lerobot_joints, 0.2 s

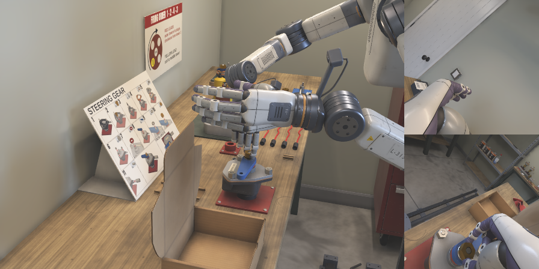R joints 60 20 -89 90 89 -55 -51, 409 64 149, 0 -1 -100, -38 92 -1, 10, tips 12 30 124, 21 65 125, 6 44 68, -10 40 60, -21 40 55. L joints -33 18 49 135 54 -24 75, 400 467 458, 91 -40 3, -40 -91 -9, 96, tips 15 12 123, 21 -106 124, 4 -106 125, -13 -107 122, -28 -104 102. Torso joints 928. Base. Camera 199 1282 725, 25 -88 -39, -96 -29 2
{"right_j1.pos": 59.8, "right_j2.pos": 19.6, "right_j3.pos": -89.3, "right_j4.pos": 90.2, "right_j5.pos": 89.3, "right_j6.pos": -54.8, "right_j7.pos": -50.6, "right_grip.pos": 10, "right_thumb_x.pos": 11.6, "right_thumb_y.pos": 30.1, "right_thumb_z.pos": 123.7, "right_index_x.pos": 20.9, "right_index_y.pos": 65.2, "right_index_z.pos": 125.3, "right_middle_x.pos": 6.2, "right_middle_y.pos": 44.1, "right_middle_z.pos": 68.2, "right_ring_x.pos": -9.5, "right_ring_y.pos": 40.5, "right_ring_z.pos": 60.3, "right_little_x.pos": -20.8, "right_little_y.pos": 40.5, "right_little_z.pos": 54.5, "left_j1.pos": -32.8, "left_j2.pos": 18.4, "left_j3.pos": 49.3, "left_j4.pos": 135.4, "left_j5.pos": 54.4, "left_j6.pos": -23.6, "left_j7.pos": 75.0, "left_grip.pos": 100, "left_thumb_x.pos": 15.0, "left_thumb_y.pos": 12.0, "left_thumb_z.pos": 123.1, "left_index_x.pos": 21.1, "left_index_y.pos": -105.6, "left_index_z.pos": 124.2, "left_middle_x.pos": 4.0, "left_middle_y.pos": -106.2, "left_middle_z.pos": 125.3, "left_ring_x.pos": -12.6, "left_ring_y.pos": -106.9, "left_ring_z.pos": 121.5, "left_little_x.pos": -28.2, "left_little_y.pos": -104.4, "left_little_z.pos": 102.2, "t1.pos": 928.2, "forward.pos": 0.0, "left.pos": 0.0, "turn_left.pos": 0.0}

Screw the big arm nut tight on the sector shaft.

{"right_j1.pos": 52.0, "right_j2.pos": 23.8, "right_j3.pos": -83.4, "right_j4.pos": 101.0, "right_j5.pos": 62.8, "right_j6.pos": -51.6, "right_j7.pos": -14.0, "right_grip.pos": 0, "right_thumb_x.pos": 20.6, "right_thumb_y.pos": 60.1, "right_thumb_z.pos": 111.7, "right_index_x.pos": 19.8, "right_index_y.pos": 36.7, "right_index_z.pos": 112.8, "right_middle_x.pos": 6.2, "right_middle_y.pos": 44.1, "right_middle_z.pos": 66.1, "right_ring_x.pos": -9.6, "right_ring_y.pos": 40.4, "right_ring_z.pos": 57.9, "right_little_x.pos": -20.9, "right_little_y.pos": 40.3, "right_little_z.pos": 53.1, "left_j1.pos": -32.8, "left_j2.pos": 18.3, "left_j3.pos": 49.6, "left_j4.pos": 135.6, "left_j5.pos": 54.5, "left_j6.pos": -23.8, "left_j7.pos": 75.2, "left_grip.pos": 100, "left_thumb_x.pos": 15.0, "left_thumb_y.pos": 12.0, "left_thumb_z.pos": 123.1, "left_index_x.pos": 21.1, "left_index_y.pos": -105.6, "left_index_z.pos": 124.2, "left_middle_x.pos": 4.0, "left_middle_y.pos": -106.2, "left_middle_z.pos": 125.3, "left_ring_x.pos": -12.6, "left_ring_y.pos": -106.9, "left_ring_z.pos": 121.5, "left_little_x.pos": -28.2, "left_little_y.pos": -104.4, "left_little_z.pos": 102.2, "t1.pos": 926.8, "forward.pos": 0.0, "left.pos": 0.0, "turn_left.pos": 0.0}
